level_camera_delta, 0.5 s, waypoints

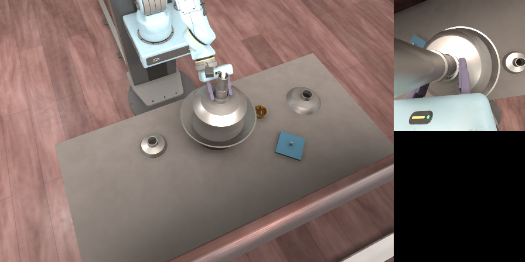R 59 753 559, 25 69 -68, -94 0 -34, 51. Base. Camera 991, 1 87 49, 100 -1 0

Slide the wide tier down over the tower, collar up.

R500541499500500500488
